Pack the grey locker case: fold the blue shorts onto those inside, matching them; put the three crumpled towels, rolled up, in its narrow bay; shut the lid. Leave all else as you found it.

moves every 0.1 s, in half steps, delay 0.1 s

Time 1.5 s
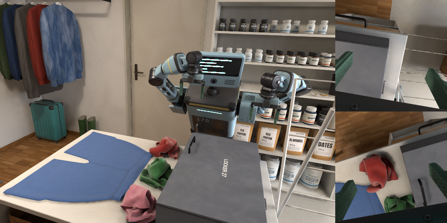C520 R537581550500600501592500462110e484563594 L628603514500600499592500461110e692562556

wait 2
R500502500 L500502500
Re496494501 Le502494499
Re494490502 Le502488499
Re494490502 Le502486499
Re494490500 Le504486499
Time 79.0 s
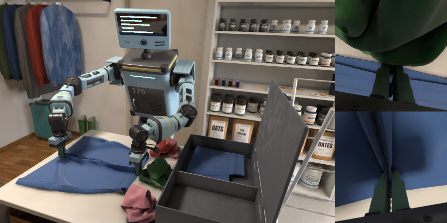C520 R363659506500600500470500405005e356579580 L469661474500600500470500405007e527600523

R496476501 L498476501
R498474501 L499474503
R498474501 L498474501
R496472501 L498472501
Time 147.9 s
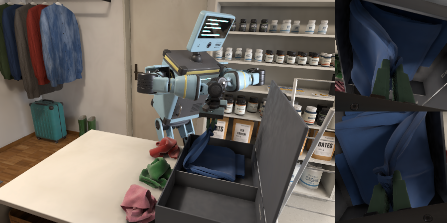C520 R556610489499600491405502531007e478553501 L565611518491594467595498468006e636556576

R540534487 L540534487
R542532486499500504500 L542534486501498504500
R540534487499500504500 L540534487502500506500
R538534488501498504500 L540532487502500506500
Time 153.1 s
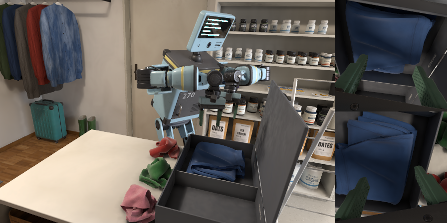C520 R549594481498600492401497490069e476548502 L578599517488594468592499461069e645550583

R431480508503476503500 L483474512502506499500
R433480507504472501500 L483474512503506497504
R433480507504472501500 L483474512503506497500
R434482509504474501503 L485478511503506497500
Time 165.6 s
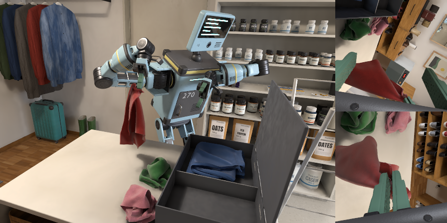C520 R468558499492584447497446416006e412558548 L542580532456537418500409458103e642542583

R482448491487498504500e499480509 L487498506485514494500
R482450491487496504500e499480511 L487498506485514494500
R485450492489496504500e497480511 L487500504486514496503
R485450492489496504500e497474518 L487498504486512496500
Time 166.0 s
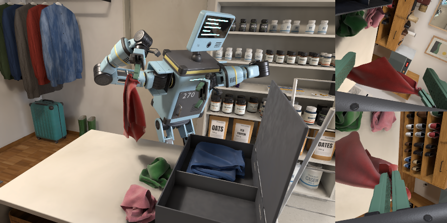C520 R464547497491579439500439421005e412553550 L539579533449530420492405470106e642544583

R487454492489498504500e495468529 L489498506488512496500
R487454492489498504500e494462538 L487498506488512496500
R487452492490496503500e495458542 L487498506486512496500
R487454494490496503500e497460543 L489500506488512496500
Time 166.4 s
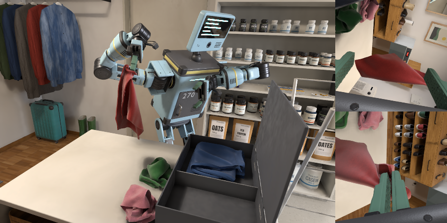C520 R460537495490573433503433426005e411546555 L536579535442524422487403480106e643546583

R487456494489496504500e500462544 L489500506488512496503
R489456493489496504500e502464544 L489498504488510496500
R487454494490498503500e503468535 L489498506488512496503
R487456494490498503500e504478520 L489500506488512496500
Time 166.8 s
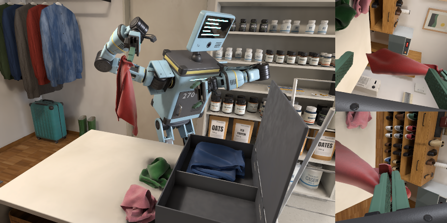C520 R457527494490568427507428431005e411537565 L534579536437519425482402491110e643548583

R492464494492498502500 L490500503491508497500
R497482497494498502500 L494500502495504497500
hold
hold
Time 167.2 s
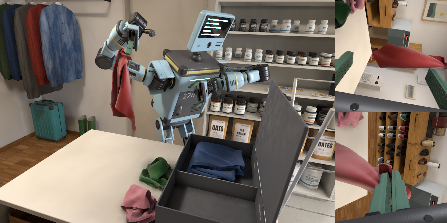C520 R456521493490564424509425435005e411534568 L532579537433516427479402498110e644549582

hold
hold
hold
hold
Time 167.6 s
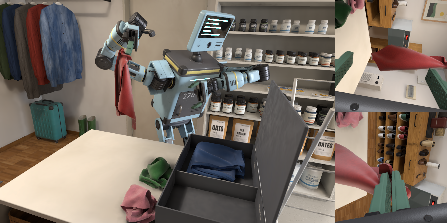C520 R456521493490564424509425435005e411534568 L532579537433516427479402498110e644549582

hold
hold
hold
hold
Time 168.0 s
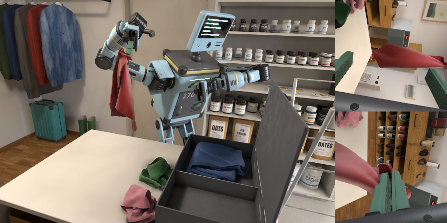C520 R456521493490564424509425435005e411534568 L532579537433516427479402498110e644549582

hold
hold
hold
hold
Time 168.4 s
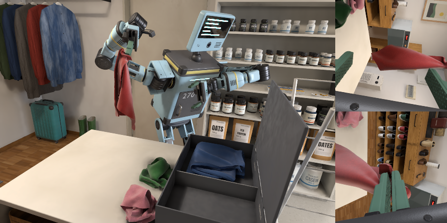C520 R456521493490564424509425435005e411534568 L532579537433516427479402497110e644549582

hold
hold
hold
hold
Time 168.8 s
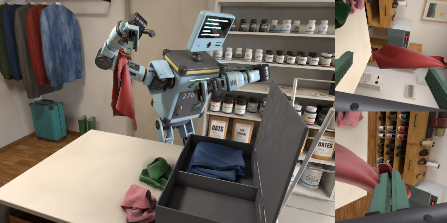C520 R456521493490564424509425435005e411534568 L532579537433516427479402497110e644549582

hold
hold
hold
hold
